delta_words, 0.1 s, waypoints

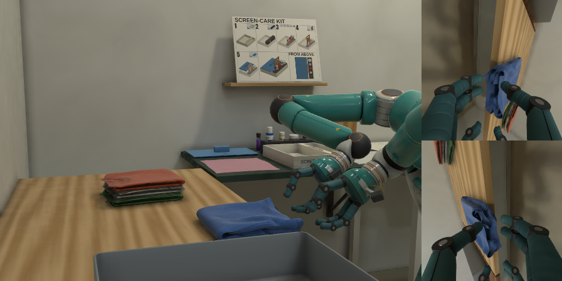R 213 321 1159, -77 55 -33, 55 83 12, 30, tips 0 -24 145, 12 23 147, -12 23 146. L 251 322 1040, -81 56 -18, -52 -83 -21, 30, tips 0 24 146, 12 -23 147, -12 -23 147. Base. Camera 357, 0 14 99, 100 0 0

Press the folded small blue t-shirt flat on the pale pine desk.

R left 7 up 30 away 6 close 1t500500500i500500500m500500500 L left 4 up 31 near 5 open 1t500500500i500500500m500500500 B500500500
